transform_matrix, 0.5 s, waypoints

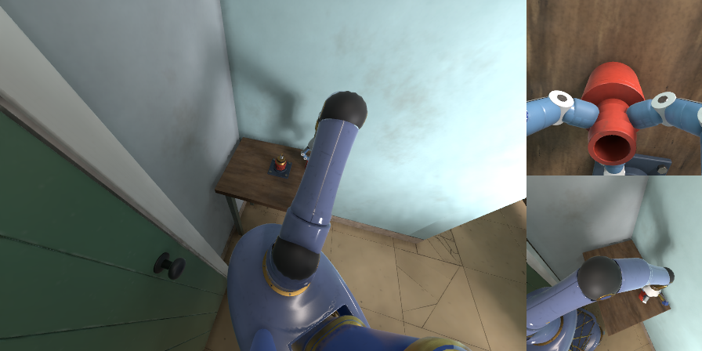R 415 -386 865, 0 0 -100, -45 89 0, 25, tips 0 -22 131, 17 9 132, -18 10 132. Base. Camera 5 116 1545, 52 -28 -81, -47 -88 0
matrix: -0.893 -0.450 0.004 0.415 -0.450 0.893 0.000 -0.386 -0.003 -0.002 -1.000 0.865; gripper: 0.025; thumb: 0.000 -0.022 0.131; index: 0.017 0.009 0.132; middle: -0.018 0.010 0.132
base: 0.000 0.000 0.000

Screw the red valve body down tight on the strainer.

matrix: -0.893 -0.450 0.004 0.416 -0.450 0.893 0.000 -0.385 -0.003 -0.002 -1.000 0.885; gripper: 0.010; thumb: 0.000 -0.009 0.124; index: -0.003 -0.002 0.116; middle: 0.003 -0.001 0.115
base: 0.000 0.000 -0.001
